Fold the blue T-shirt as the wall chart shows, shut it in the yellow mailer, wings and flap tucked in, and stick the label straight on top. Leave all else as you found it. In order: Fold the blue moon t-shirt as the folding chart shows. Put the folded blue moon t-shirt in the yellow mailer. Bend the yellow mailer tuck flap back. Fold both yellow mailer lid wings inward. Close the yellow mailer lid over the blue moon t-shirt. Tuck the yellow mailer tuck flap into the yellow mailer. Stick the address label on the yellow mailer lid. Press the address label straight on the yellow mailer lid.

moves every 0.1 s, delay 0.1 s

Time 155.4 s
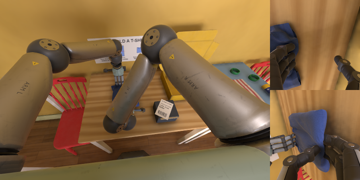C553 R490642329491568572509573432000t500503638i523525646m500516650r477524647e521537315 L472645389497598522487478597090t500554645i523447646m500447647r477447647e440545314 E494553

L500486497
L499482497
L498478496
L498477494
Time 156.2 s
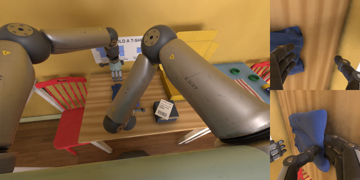C553 R491642329491568572509573432000t500503638i523525646m500516650r477524647e521537315 L470629384498598522487478597090t500554645i523447646m500447647r477447647e432535312 E494553

L490480478500500498500
L489482475500500497500
L488485473500500497500
L488487472500500497500
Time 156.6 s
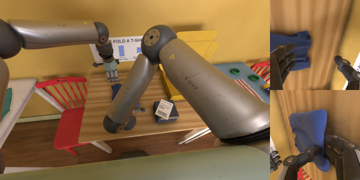C553 R491642330491568573509573432000t500503638i523525646m500516650r477524647e521537315 L466621375502597523486478596090t500554645i523447646m500447647r477447647e420528307 E494553

L489489474500500497500
L491492478500500497500
L493495483
L496496489499500499500
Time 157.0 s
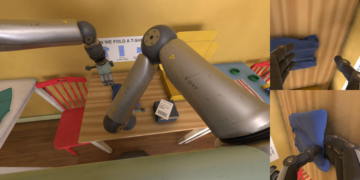C553 R491642330491568573509573432000t500503638i523525646m500516650r477524647e521537316 L461617365506597523485478596090t500554645i523447646m500447647r477447647e407525301 E494553

L499498494
hold
hold
L501499499
hold
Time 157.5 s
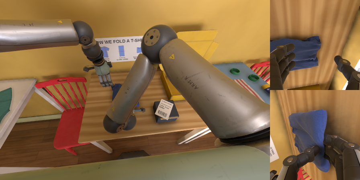C553 R491642330491568572509573432000t500503638i523525646m500516650r477524647e521537315 L460617363507597522485479597090t500554645i523447646m500447647r477447647e404525299 E494553

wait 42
R500497500 L500498498
R500495501499500500500 L498496498500500499500
R500492502497500500500e511487503 L497494498499500499500
R500489503496500500500e511480501 L496493497498501499500
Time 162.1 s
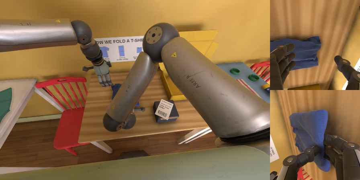C553 R490641330491569572509572431000t500503638i523525646m500516650r477524647e522536316 L460616362508597522484479597090t500554645i523447646m500447647r477447647e403525299 E494553

R500485505496500499500e514475501 L494492496497501498500
R499482507495500499500e521475503 L492490495497501497500
R499479508494500500500e529477505 L491489495497500497500
R499477509493500500500e534478506 L491488496497500497500
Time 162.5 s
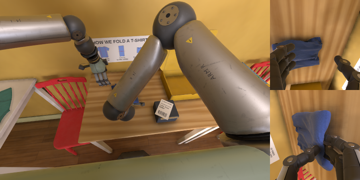C553 R490633334492575566510566426000t500503638i523525646m500516650r477524647e531523317 L456612361512598517485484598090t500554645i523447646m500447647r477447647e399523295 E494553

R499476511492499499500e535480505 L491488496497501497500
R499476512492499499500e534482503 L490489495496501497500
R500476511492500500500e531484501 L490489495496501497500
R500474512492500500500 L490488495497501497500
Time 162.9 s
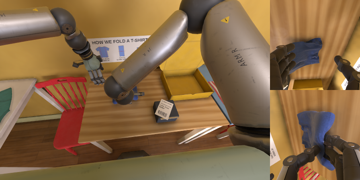C553 R489623339493583556511556418000t500503638i523525646m500516650r477524647e545514318 L451607359517598512485491598090t500554645i523447646m500447647r477447647e395522292 E494553

R500473513491501500500 L491488495497500498500
R500472514490502501500 L491489495496500498500
R500470517490503501500 L492489495496501497500
R501469519489505501500 L492490496497501497500
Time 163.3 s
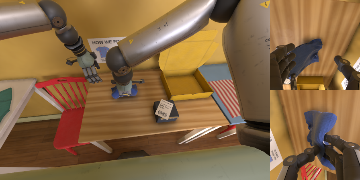C553 R489613344494589545509546412000t500503638i523525646m500516650r477524647e554510318 L447603357520598507486496599090t500554645i523447646m500447647r477447647e393521290 E494553

R501468519489507502500 L492491496498501498500
R501468519489509502500 L494492496498500498500
R501471517489510502500 L497494497498500499500
R502474515491510502500 L498497498
